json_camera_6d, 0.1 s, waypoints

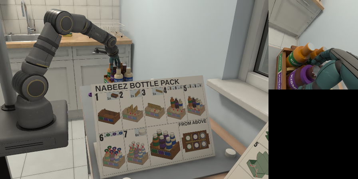R -116 -118 1272, -4 92 39, 32 -36 88, 60, tips 13 3 104, 17 75 105, 3 76 105. Base. Camera 540, 2 -92 -39
{"arm": {"position": [-0.116, -0.118, 1.272], "rotation": [-0.946, -0.158, 0.281, 0.321, -0.359, 0.877], "gripper": 0.060, "thumb": [0.013, 0.003, 0.104], "index": [0.017, 0.075, 0.105], "middle": [0.003, 0.076, 0.105]}, "base": [0.000, 0.000, 0.000]}

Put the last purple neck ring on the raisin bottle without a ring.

{"arm": {"position": [-0.120, -0.146, 1.257], "rotation": [-0.946, -0.158, 0.281, 0.321, -0.359, 0.877], "gripper": 0.060, "thumb": [0.013, 0.004, 0.104], "index": [0.017, 0.076, 0.105], "middle": [0.003, 0.076, 0.105]}, "base": [0.000, -0.001, 0.000]}
